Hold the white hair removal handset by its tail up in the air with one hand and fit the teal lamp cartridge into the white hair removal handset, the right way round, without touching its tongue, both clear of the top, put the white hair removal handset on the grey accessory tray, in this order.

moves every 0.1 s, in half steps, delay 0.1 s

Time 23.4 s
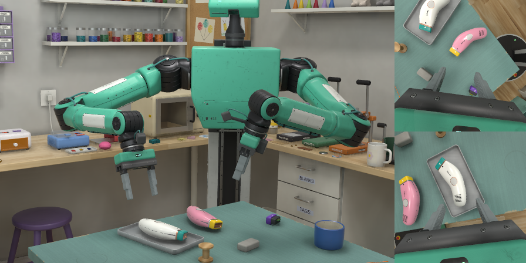C510 R461614630522591466417500444069e393570723 L530601636470595509525499597064e621572681

hold
hold
hold
hold
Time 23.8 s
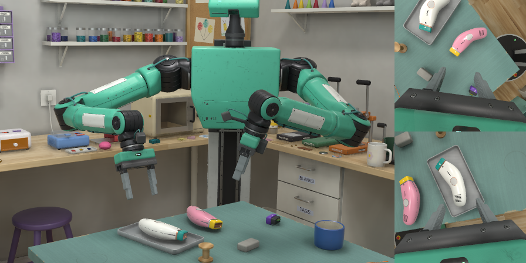C510 R461614630522591466417500444069e393570723 L530601636470595509525499597064e621572681

hold
hold
hold
hold
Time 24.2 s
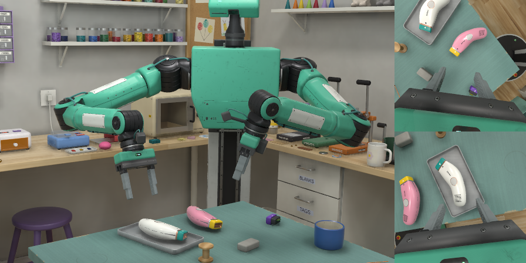C510 R461614630522591466417500444069e393570723 L530601636470595509525499597064e621572681

done
